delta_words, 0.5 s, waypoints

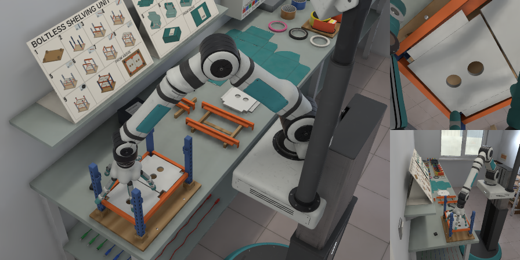R -222 1281 1034, -7 99 12, 82 12 -56, 158, tips 0 -90 146, 113 -37 129, 53 73 147, -53 73 147, -109 -35 133. Base. Camera 1417, 1 70 72, 100 -1 0

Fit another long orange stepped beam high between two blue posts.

R right 29 up 18 away 11 tipnear 2 cw 4 close 21t500516500i500500500m492489500r508489500l496498496 B500500500
